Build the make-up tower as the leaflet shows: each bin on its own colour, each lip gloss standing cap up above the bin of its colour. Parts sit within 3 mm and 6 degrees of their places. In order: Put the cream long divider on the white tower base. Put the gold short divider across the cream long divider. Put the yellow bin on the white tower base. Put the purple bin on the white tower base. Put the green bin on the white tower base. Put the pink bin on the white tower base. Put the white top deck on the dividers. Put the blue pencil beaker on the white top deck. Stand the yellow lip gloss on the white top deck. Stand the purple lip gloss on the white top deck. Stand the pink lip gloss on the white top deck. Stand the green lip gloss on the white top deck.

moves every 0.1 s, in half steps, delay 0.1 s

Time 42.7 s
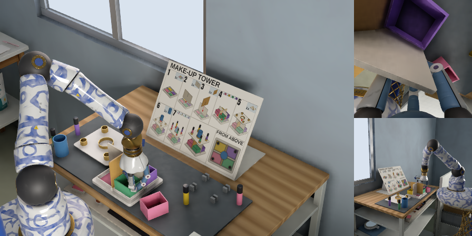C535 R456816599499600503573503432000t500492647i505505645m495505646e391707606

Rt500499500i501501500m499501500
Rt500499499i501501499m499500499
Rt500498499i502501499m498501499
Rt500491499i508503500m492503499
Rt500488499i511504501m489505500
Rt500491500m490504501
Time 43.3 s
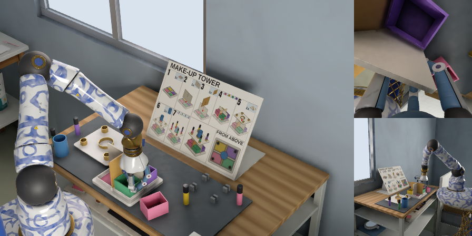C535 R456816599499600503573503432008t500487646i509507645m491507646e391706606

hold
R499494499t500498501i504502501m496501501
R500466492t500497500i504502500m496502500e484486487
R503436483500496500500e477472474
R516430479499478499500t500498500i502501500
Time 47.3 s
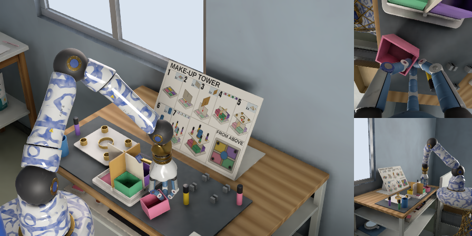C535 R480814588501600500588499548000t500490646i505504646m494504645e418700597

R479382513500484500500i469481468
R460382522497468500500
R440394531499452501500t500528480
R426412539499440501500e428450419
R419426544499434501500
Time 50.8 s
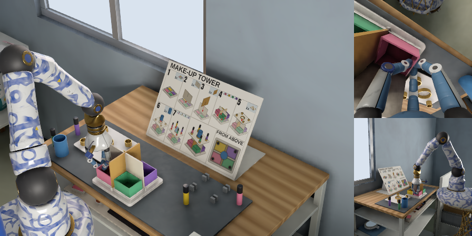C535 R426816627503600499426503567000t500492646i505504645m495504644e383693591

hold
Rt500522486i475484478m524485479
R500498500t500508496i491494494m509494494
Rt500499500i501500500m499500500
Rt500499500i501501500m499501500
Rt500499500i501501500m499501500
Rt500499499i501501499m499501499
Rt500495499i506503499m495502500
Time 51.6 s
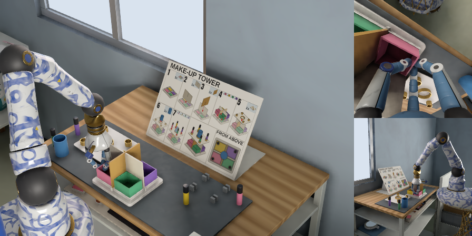C535 R426816627503600499426503567004t500489647i507506646m493506645e383693591

Rt500488500i511505500m490504501
hold
Rt500494500i508503501m492503501
R499496499t500499500
R496480499t500495500i507503500m493504500
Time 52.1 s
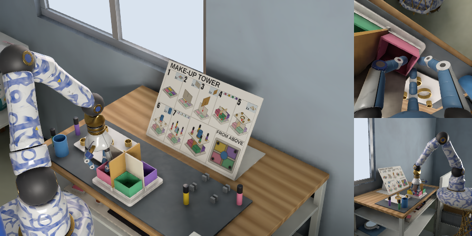C535 R426816627503600499426503567025t500478646i517511646m483510646e383693591

R490460499t500489500i511506500m489506500
R487440499t500484500i514508500m486508500
R483426500t500482500i516509500m484509500e482468445
R482418504t500484500i515509500m485509500e483470443
R479418513e489474449
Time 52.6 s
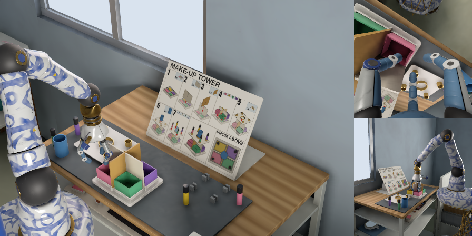C535 R423805627503600500426502567056t500463646i531518646m469518646e380687582

R483432528e492488472
R489448545e492502500
R494474565500502500500e489520534
R501496578501502501500e491534559
R504518583e495546572
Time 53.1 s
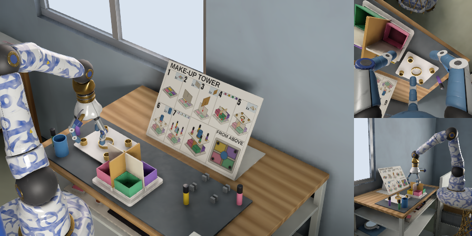C535 R420789636503600500426502568079t500453646i541524646m459524646e378686578

R508532582500500503500e503552576
R510544578e507554575
R512552575503500503500e512556569
R511558571
R511562565
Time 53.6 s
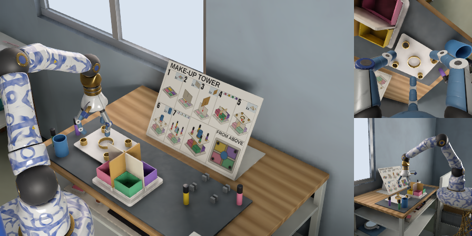C535 R421798657501600499427502568079t500452646i541524646m459524646e378699598

R510562555
R508562545
R506552528
R504538516
R503520506
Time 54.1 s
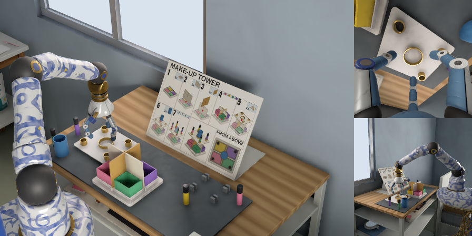C535 R424813670501600499427501568079t500452646i541524646m459524646e382713610

R501508501503500500500
hold
hold
R500512500t500503500i498498500m502498500
R500524500t500505500i496497500m504497500e496516510
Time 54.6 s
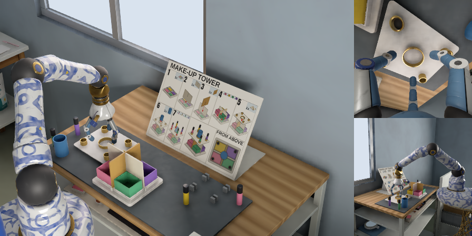C535 R424816670501600501427500568079t500452646i541524646m459524646e383714611

R500530500
R499528499t500505500i496498500m504498500
R499522499t500505500i496498500m504498500
R500512500i496498500m504498500
Rt500505500i496498500m504498500
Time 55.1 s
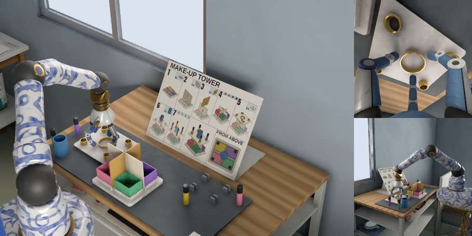C535 R424822670501600501427500568068t500459646i537521646m463521646e383718613

Rt500505500i496498500m504498500
R501500499i496498500m504498500
Rt500504500i496498500m504498500
Rt500499500i496498500m504498500
Rt500500501i500499500m500500501
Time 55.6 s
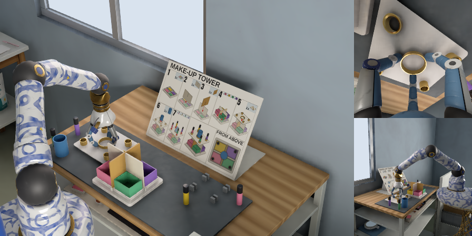C535 R424823670501600501427500568056t500464647i531518647m469518647e383718613

Rt500510497i488493496m512493496
Rt500521492i475486489m525486489
R500496500t500528488i466481482m533481482
R500468500i468481483
R500432500
R500400500t500525490e493456470
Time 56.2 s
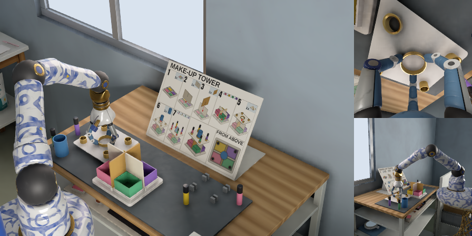C535 R424819670501600501427500568051t500468646i529517646m471517646e383717612

R500380497e494452466
R503374492e499448462
R509376480e504446456
R521390456e507442448
R534410427e510438439
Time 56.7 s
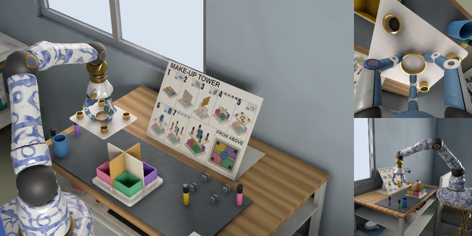C535 R425789668501600501427500568051t500467646i529517646m471517646e382704603

R546436404e512436432
R551462393e516440431
R553486386497498500500e519448434
R554502384e521456436
R553516386e524466442
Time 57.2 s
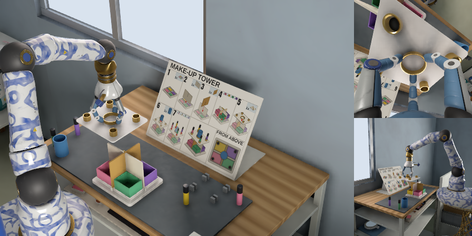C535 R437778642501600501426500567051t500467646i529517646m471517646e385688585

R550526394e526474452
R539532417499498499500e520484472
R526532444
R511520472
hold
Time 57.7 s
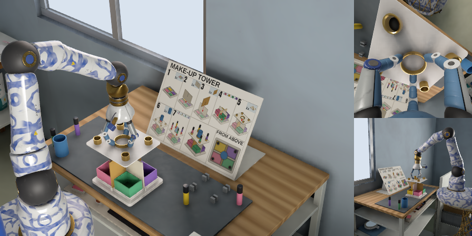C535 R447785621501600501426500567051t500467646i529517646m471517646e391682575

R501500499
hold
R500502500
R500510500
R501520499499502501500
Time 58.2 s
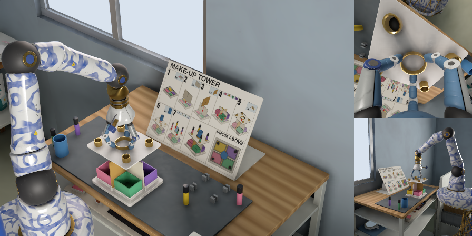C535 R447786620501600500426501567051t500467646i529517646m471517646e391682575

R501526499
R501526499
R500520500
R500512500
hold
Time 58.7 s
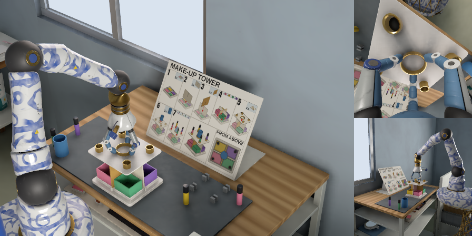C535 R447792620501600500426501567051t500467646i529517646m471517646e392684580

hold
Rt500519493i475486489m525486489
Rt500507498i491495497m509495497
R500498500t500499500i501500500m499500500
Rt500499500i501501500m499500500
Rt500498500i501501500m499501500
Rt500498500i501501500m499501500
Rt500494500i504503500m495503500
Rt500492500i507504500m493504500
Ri505503500
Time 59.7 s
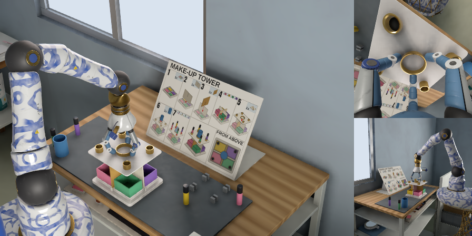C535 R447792620501600500426501567059t500463646i533519646m468519646e392684580

hold
R500496500i501500501m499500501
R496472501
R489448506
R463446522501502501500e479486467
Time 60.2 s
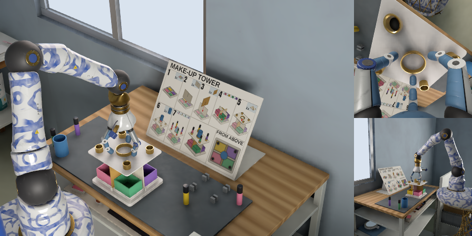C535 R447788620501600500426501567071t500456646i538522647m462522647e392682576

R436460544e469494480
R412484559500502500500e460504497
R402504566500504500500e456512513
R398522567500504500500e455518525
R398530567500504500500e453524532
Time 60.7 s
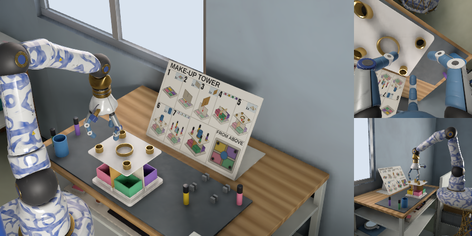C535 R427783633501600501428500569071t500456646i538522647m462522647e381684576

R401536565e450530535
R401540565501504501500e450536538
R402544566e452540539
R404548565501504501500e453546541
R406552562e456550541
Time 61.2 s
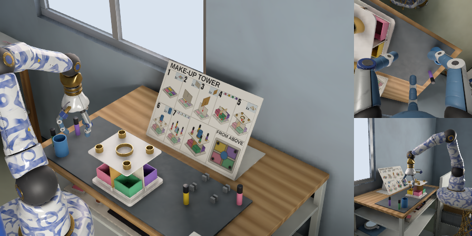C535 R404792649501600500430501571071t500456646i538522647m462522647e371691584

R414554558501502501500e460552539
R432550545501502501500e470544532
R455544531e480534525
R479526515e490518513
hold
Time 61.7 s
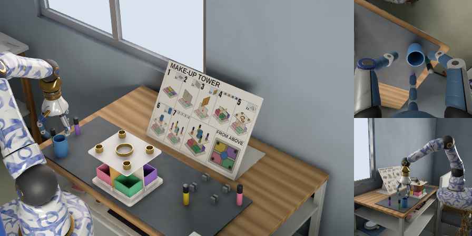C535 R384804662501600500431501573071t500456646i538522647m462522647e361703594

hold
R501498499501500501500
R500500500
R500502500t500502501i497499500m503498500
R501514501t500504501i495497500m505497500
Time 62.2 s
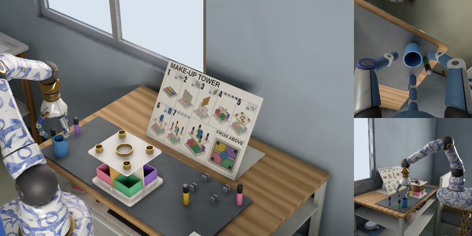C535 R383806662500600501432500573071t500456646i538522647m462522647e361704594

R501526501
R501534499t500505500i495497500m505497500
R501532499t500506500i495497500m505497500
R501524499t500506500i495497500m505497500
R500514500t500506500i495497500m505497500
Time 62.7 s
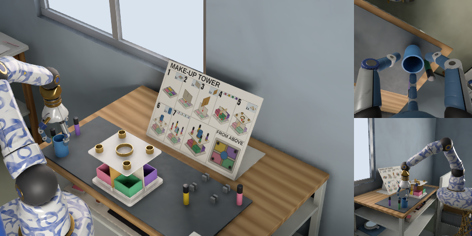C535 R384812662500600501431500573058t500462647i532518647m468518647e361707596

Rt500506500i495497500m505497500
Rt500506500i495497500m505497500
Rt500501500i498499500m501500500
Rt500506498i492495497m508495497
Rt500512495i485491493m515491493
Rt500517493i479488490m521488490
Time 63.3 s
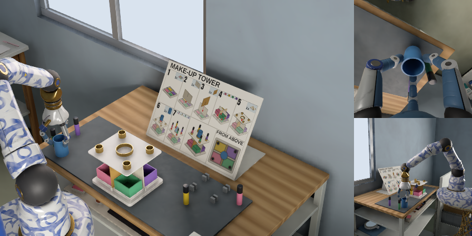C535 R384814662500600501431500573046t500469647i527515647m473515647e361707597

R501494499t500516494i480489491
R501464499
R503428497e502470473
R518398487e511454460
R540386475e526444452
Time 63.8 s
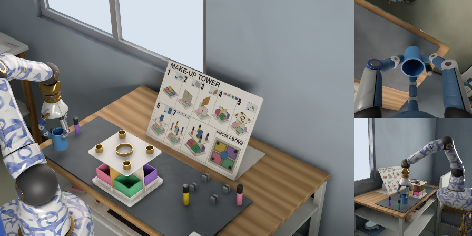C535 R384804662500600501431500573044t500470646i526515646m474515646e361704594

R564392459e538440448
R579404447e545442446
R591420438e550446448
R601432434e551452449
R606444431e554460452
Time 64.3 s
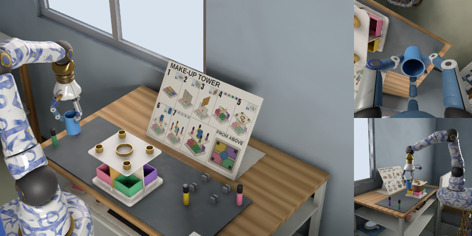C535 R403779650500600501431499573044t500470646i526515646m474515646e371689580

R608452430e554466455
R611462427e552472459
R613472424e550476465
R613484424e547484473
R609496428e540492486
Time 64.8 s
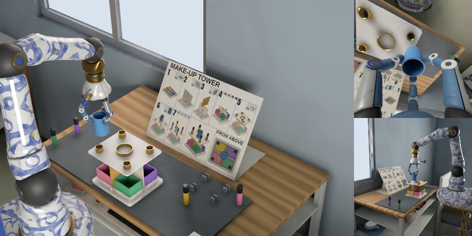C535 R431769631500600501431499573044t500470646i526515646m474515646e385680568

R585514444e525500503
R558526462
R530522482
hold
hold
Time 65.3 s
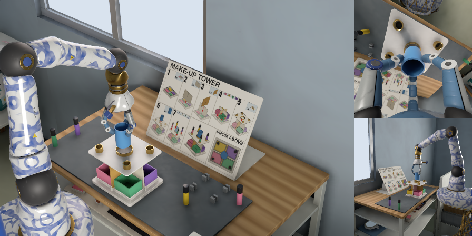C535 R447773620500600501431500573044t500470646i526515646m474515646e391680568

hold
R500510500
R500520497
R500526497
R500526500
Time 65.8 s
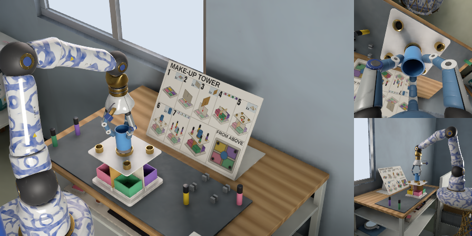C535 R447775620500600500432500573044t500470646i526515646m474515646e391680570

R500522500
R500518500
R500510500
R500504500
hold
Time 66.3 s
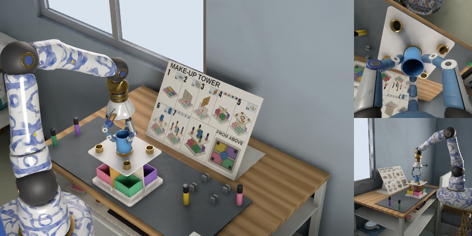C535 R447780620500600500431500573044t500470646i526515646m474515646e391681573

hold
R500498500t500508498i490494497m510494497
Rt500499500i499500500m501500500
R500498500i501500500m499500500
Rt500499500i501501500m499501500
Rt500499500i501501500m499501500
Rt500498500i502501500m498501500
Rt500491500i507504500m493504500
Rt500493500
hold
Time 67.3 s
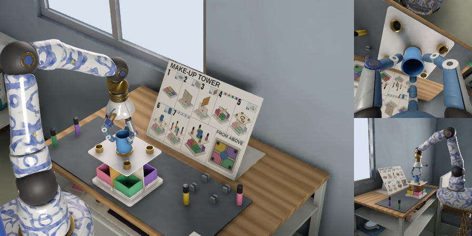C535 R447780620500600500431500573053t500465647i530517647m470517647e391681572

hold
R503466497t500503500i496498500m503498500
R509432494t500509500i491495500m509495500e503486463
R530428482t500502499i498498499m502498499e510488468
R555448471t500507498i491495497m509495497e517494489
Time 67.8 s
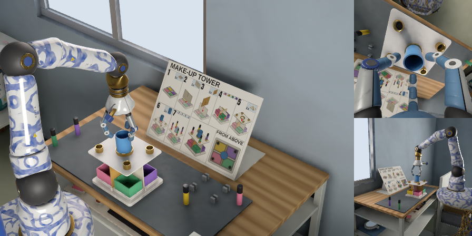C535 R448773619501600501431500573057t500463647i531518647m468519647e392679568

R584490456t500503500i497498500m503498500e527504518
R599528447e535516547
R603556445t500503501i498499501m502499501e546526561
R601570445t500501500e558534564
R595580448t500508497i489494496m510494496e568538560
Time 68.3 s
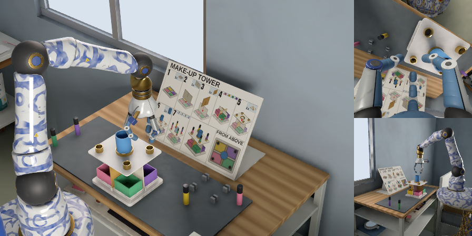C535 R468773608500600500431500573044t500469646i526515647m474515647e400682575

R592586451t500502499i498499499m502499499e576544554
R588590452t500507498i492495497m508495497e583548547
R581590456t500498502i505503502m496502502e583550539
R562580466i504502502e568544526
R540562478e548534517
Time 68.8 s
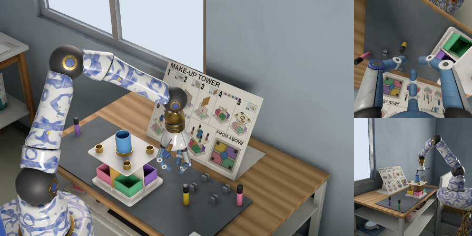C535 R492795595499600500431500573029t500476645i519511644m481511644e421694588

R518534490
Rt500499500
R500502500
hold
R500502500t500503500i498499500m502499500
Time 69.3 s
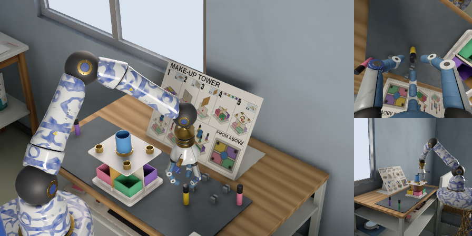C535 R497804592500600500431500573039t500472647i524514647m476514646e428699590

R499514501t500505500i496498500m504498500
R499528501
R501534501t500505500i496497500m504498500
R501532501t500505500i496497500m504498500
R500524500t500505500i496497500m504498500
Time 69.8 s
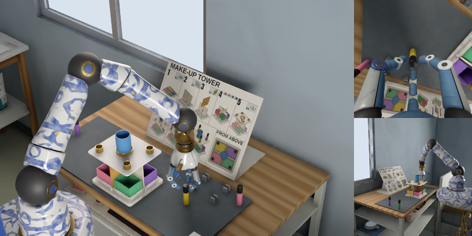C535 R497809592500600500431500573029t500478647i520511647m480512646e429700591

R499514501t500505500i495498500m504498500
R500506500t500505500i495498500m504498500
Rt500505500i495498500m504498500
Rt500505500i495497500m504497500
Rt500500499i500499500m502499500
Rt500505497i493496496m506496497
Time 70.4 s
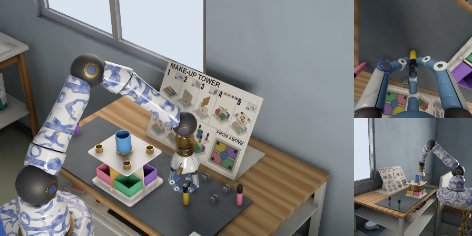C535 R497812592500600500431500573016t500485647i514508648m485509647e431702592

Rt500510495i487492492m512493493
R500494500t500514493i483490489m516491490
R500464500t500511495i486492492m513493492
R499428501t500508496i489493494m510494494e469472486
R491398506e455460477
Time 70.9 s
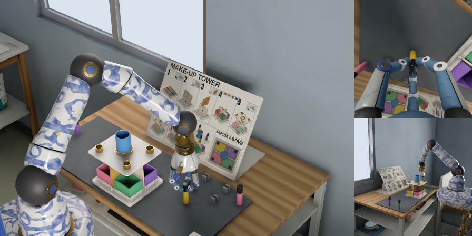C535 R497810592501600500431500573013t500486646i513508646m487508646e430701591

R483380514t500510496i487492493m512493494e446454472
R467378530t500511495i486491492m513492493e438454469
R450386544t500512494i484491490m515491491e434458470
R438398556
R428408563
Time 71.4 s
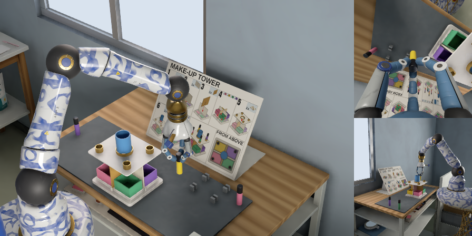C535 R491781598501600501431500573013t500486646i513508646m486508646e415689584

R421420570
R415428576e445482479
R411440583
R405452586
R403468587
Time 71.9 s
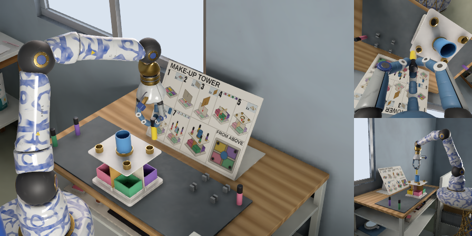C535 R470760617501600500431501573013t500486646i512508646m486508646e400683577

R403486587e459506513
R409520582e460514525
R421550570e466520531
R449564545e477518528
R476560521
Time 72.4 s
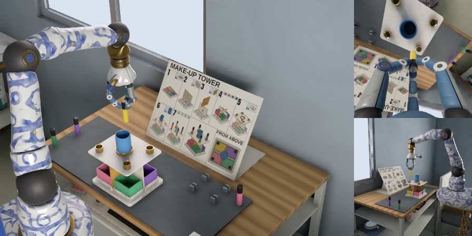C535 R447761638501600500431501573013t500486646i512508646m486508646e390685581

R494538506i485490491m515492492
R500514500
Rt500510495i487491492m513493493
Rt500508496i490493494m510495495
R500502500
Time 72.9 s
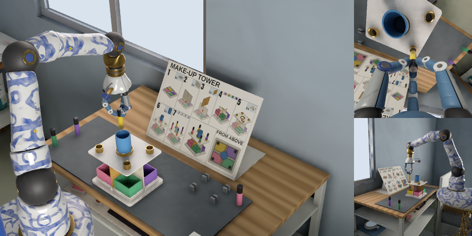C535 R444770641500600500432500573013t500486646i513508646m487508646e389687584

R501510499
R500520497501500499500i489493494
R500524497
R499526499
R500524500
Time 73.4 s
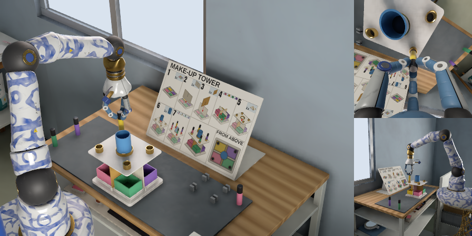C535 R444773640501600501431500573014t500486646i513508646m487508646e389687584

R500522500
R500516500
R500512500
R500506500
hold
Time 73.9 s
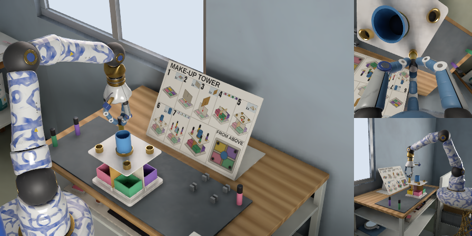C535 R444779640501600501431500573014t500486646i513508646m487508646e389688586

hold
Rt500504498i494496497m505497497
R500498500t500501500i499500500m501500500
Rt500499500i501500500m499500500
Rt500498500i501501500m499501500
Rt500498500i502501500m498501500
Rt500497500i502501500m498501500
Rt500493500i506503500m494503500
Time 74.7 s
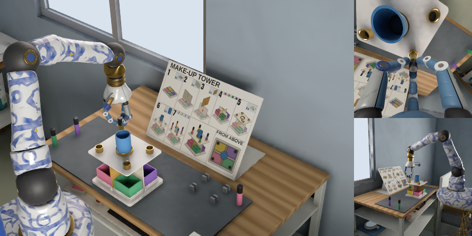C535 R444778640501600501431500573019t500483647i515509647m484509646e389688586

Rm495502500
hold
R500494500
R499466501t500495500i504503500m496503500
R494438506e494492486
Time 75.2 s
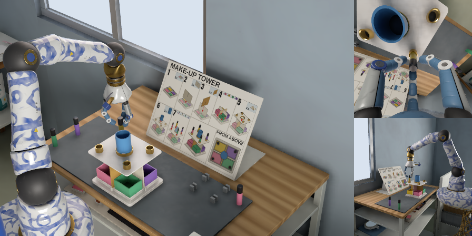C535 R444777641501600501431500573031t500477647i521512647m479512646e389688586

R474432525m497502500
R455448548
R432482570i501500500
R419516583
R415542587e466544554
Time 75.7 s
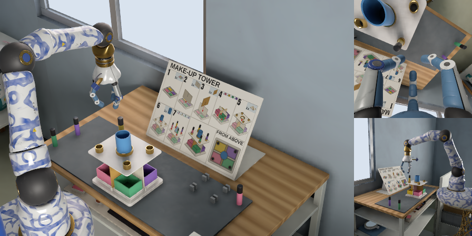C535 R433766652501600501432500573039t500472647i524514647m476514646e385688585

R416554586e466552556
R419564583501500501500e469556556
R422570580e474558554
R425574577e477564554
R426578576501500501500e481570552
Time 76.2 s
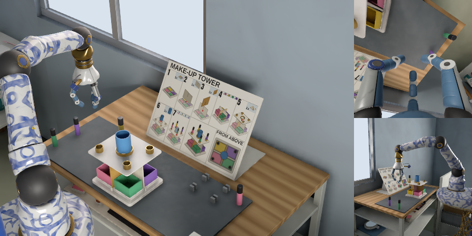C535 R411781673501600500431501573040t500472647i524514647m476514646e377702600

R429582573e486574551
R435582568e490574547
R449572554e494564537
R466556537e497548525
R484532518
